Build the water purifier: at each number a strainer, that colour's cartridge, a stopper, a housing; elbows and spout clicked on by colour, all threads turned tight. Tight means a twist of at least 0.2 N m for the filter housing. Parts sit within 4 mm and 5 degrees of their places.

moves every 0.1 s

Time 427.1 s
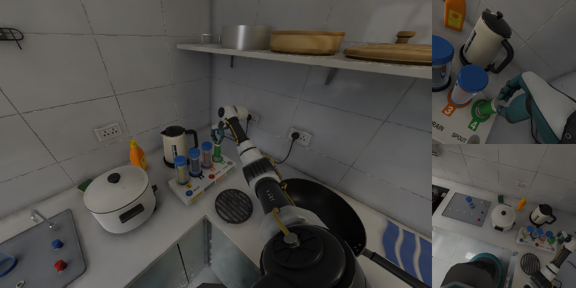C536 R507620425500600500425500566010t514533624i523557624m507560625r490543556l478542551e539591334 E455534

R500485498t500483500i501520501m500519500r500498504l500498504
R501472498t501484500i500518501m499520500r500499503l500499503
R501457498i500514501m500513500r500498507l501498506
R500450498m500503500r500500504
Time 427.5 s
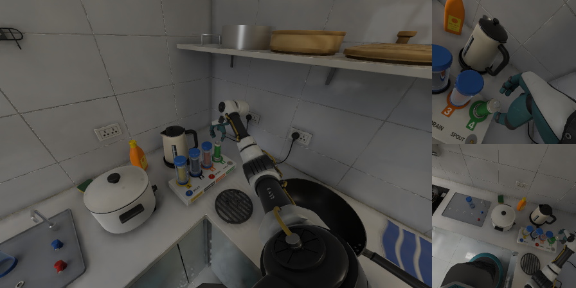C536 R507612425500600500425500566045t515517624i523576625m506579625r490542560l478540554e539588335 E455534

R500451498t500499500r500500504l500500503
R499459497r500500502l500500502
R500474497r500500502l500500502
Rl501499502
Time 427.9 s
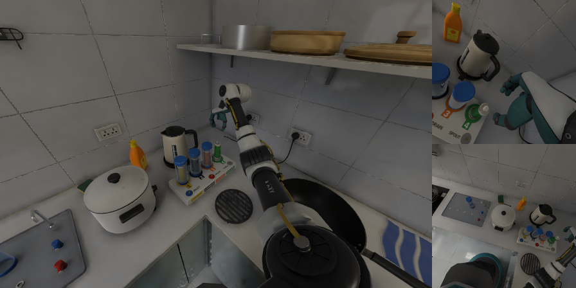C536 R506597425500600500425500566046t515516624i523577625m507578625r490541564l478539558e535581338 E455534

Rr500500502
Rr500499501
Rr500499501
R500498498
hold
B501503506
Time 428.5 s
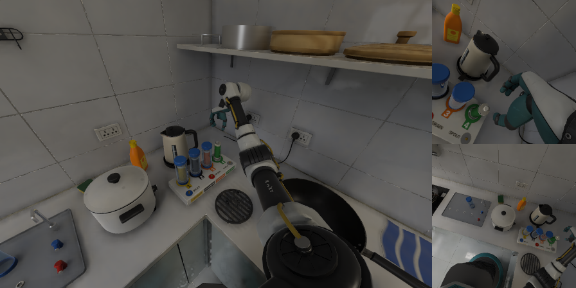C536 R507596424500600500425500566046t515516624i523577625m507578625r490540566l479539559e535581338 E455534

B501509516
B502517529
B503524540
B504530550
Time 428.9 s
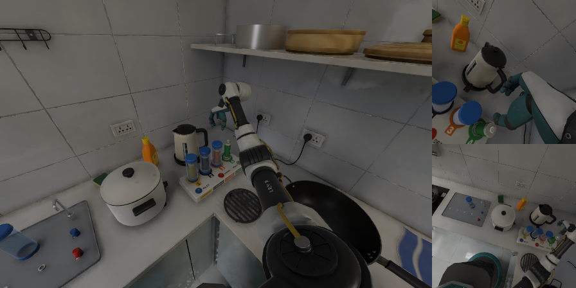C536 R506596424500600500425500566046t515516624i523577625m507578625r490540566l479539559e534581337 E455534

B504535559
B505540568
B505543574
B504546578
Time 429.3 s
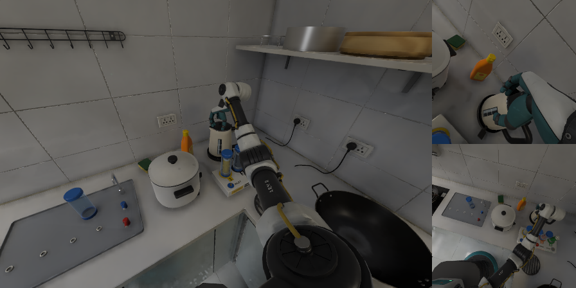C536 R506596424500600500425500566046t515516624i523577625m507578625r490540566l479539559e535581338 E455534

B504548581
B504548581
B504546579
B504544576
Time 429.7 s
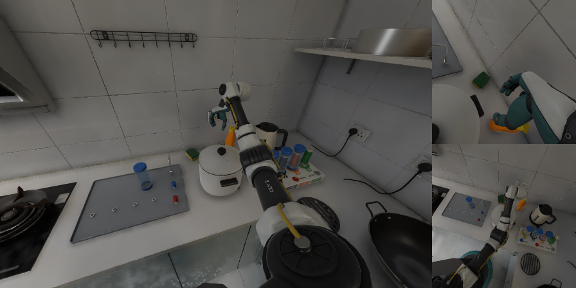C536 R507596424500600500425500566046t515516624i523577625m507578625r490540566l479539559e531581337 E455534

B504542571
B504538565
B504532556
B503527546
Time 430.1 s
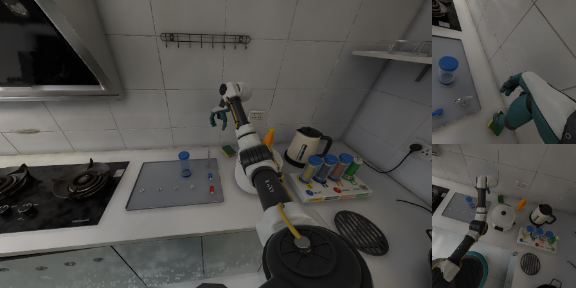C536 R507596425500600500425500566046t515516624i523577625m507578625r490540566l479539559e537581339 E455534

B503521535
B502514524
B501506512
hold
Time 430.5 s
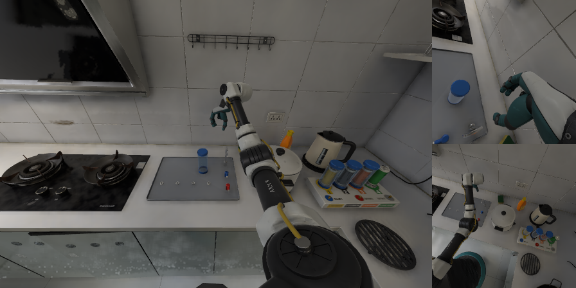C535 R508596425500600500425500566046t515516624i523577625m507578625r490540566l479539559e537580339 E455534

hold
hold
hold
hold
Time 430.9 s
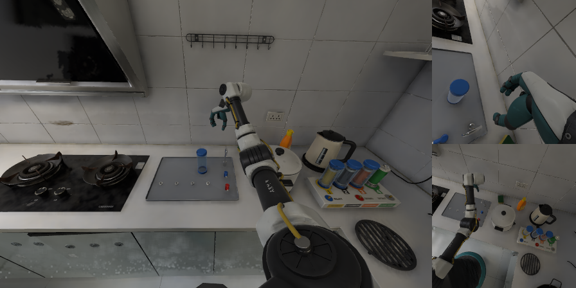C536 R506596424500600500425500566046t515516624i523577625m507578625r490540566l479539559e535581338 E455534

hold
hold
hold
R492507493500501500500t500492500i501509500m500508500
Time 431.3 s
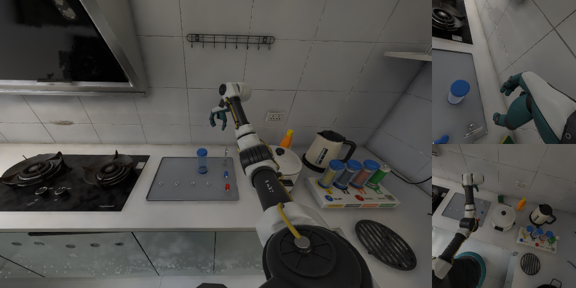C536 R507596425500600500425500566046t515516624i523577625m507578625r490540566l479539559e535581338 E455534

R483517487
R472529480500502500500
R468534476500503500500
R464539474500504500500
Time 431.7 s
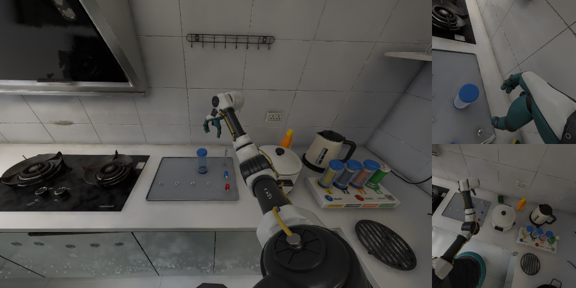C536 R498606419500600500426500568062t515509624i524586625m507585625r490540566l479539559e537591334 E455534

R466538475t500499500
R471532479500503501500
R478523484
R488511491
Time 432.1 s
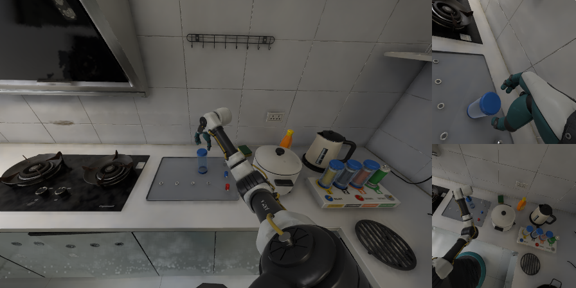C536 R487619411500600500429500571063t515508624i524586625m507586625r490540566l479539559e535602328 E455534

R495504495
hold
hold
hold
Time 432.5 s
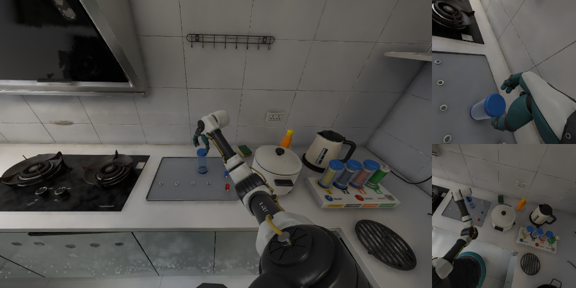C536 R485621410500600500429500571063t515508624i524586625m507586625r490540566l479539559e534603327 E455534

R500504498
R500511497
R500518497
R500518498
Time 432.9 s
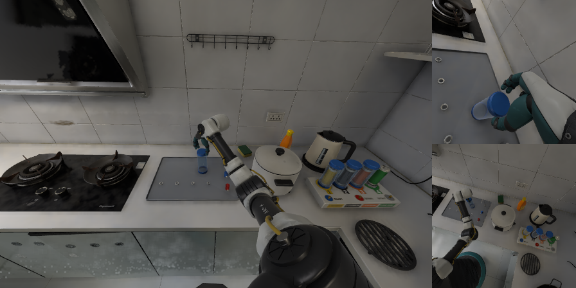C536 R485626410500600500429500571063t515508624i524586625m507586625r490540566l479539559e535605326 E455534

R500512498
R500504498
hold
hold
R501498499t500506500i500495500m500495500
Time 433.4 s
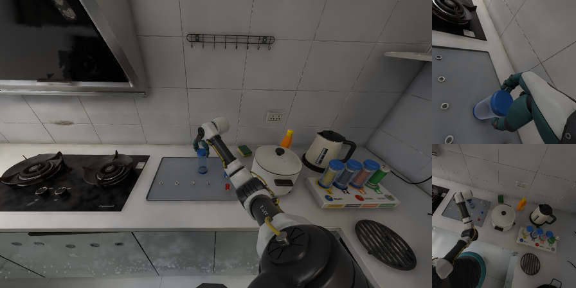C536 R485629410500600500429500571063t515508624i524586625m507586625r490540566l479539559e535606325 E455534

hold
Ri500495500m500495500
Rt500504500i500495500m500495500
Rt500499500i500495500m499500500
Ri500495500
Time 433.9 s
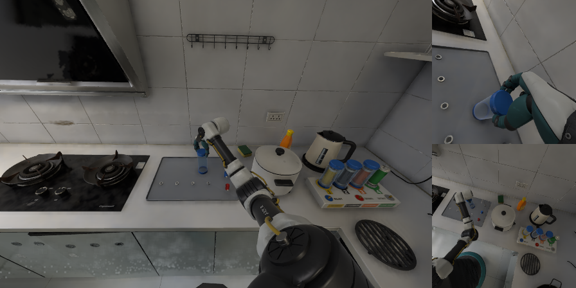C536 R485629410500600500429500571053t515512624i524580625m507580626r490540566l479539559e535606325 E455534

Rt500506500i499498500m500497499
Rt501518498i499495499m500492498r500500498l500501498
Rt502528495i499490498m500487497r500500497l501500497
Rt502527495i499488498
Rt502527495i499486498m500486497r500500497l501500497
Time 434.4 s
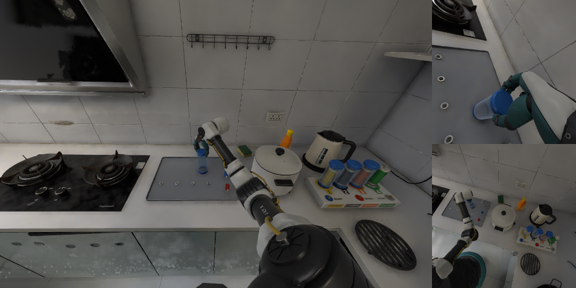C536 R485629410500600500429500571049t515515624i524578625m506580625r490540563l479539557e535606325 E455534

Rr500500497
R499493498l500500498
R500484498t502527494r500500497l500500498
R501473498500502500500
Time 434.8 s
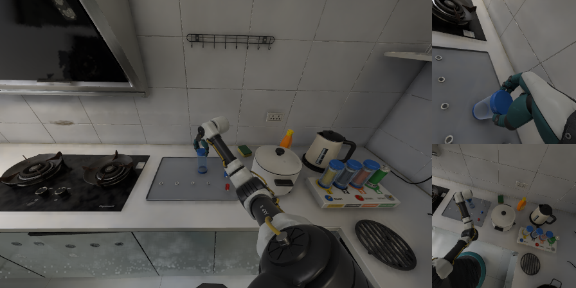C536 R485627410500600500429500571049t515514624i524578625m506579625r490540560l479539554e535606326 E455534

R503466498500504500500r500501497l500501498
R505457496500507500500
R507448495500510499500
R509439495501512499500r499501498l500501499
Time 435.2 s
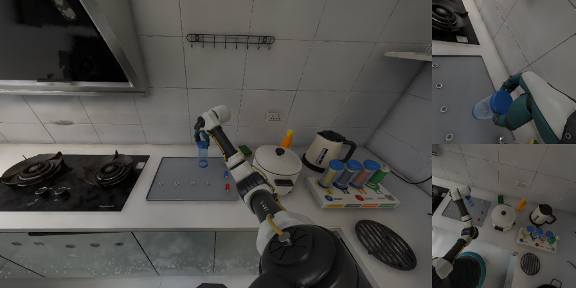C536 R487612409500600500436500576049t515515624i524578625m506579625r490541558l479540552e535601328 E455534

R509437495500513500500
R509437495500513500500
R509437495500513500500r500502499l500501499
R509436495500512500500
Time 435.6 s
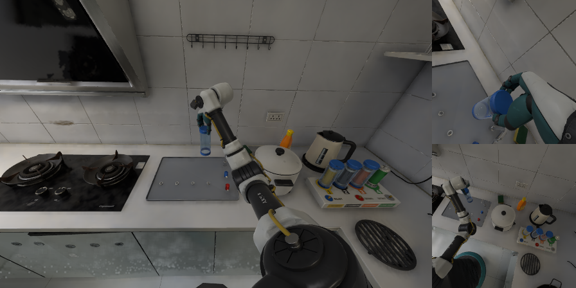C536 R491589408500600500450500586049t515515624i524578625m506579625r490542556l478541551e529593334 E455534

R509437495500512500500
R509443495500511500500
R507454495500509500500
R505469496500506499500
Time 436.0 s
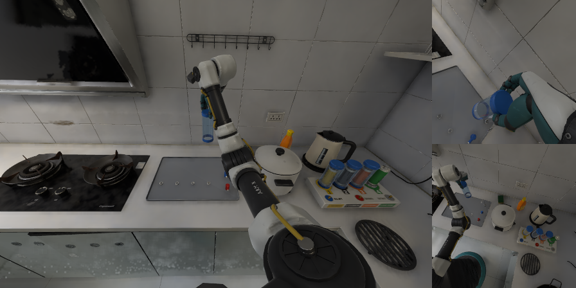C536 R494570407499600500461500592049t515515624i524578625m506579625r490543556l478542551e520581338 E455534

R502484497500503499500
hold
hold
hold
hold
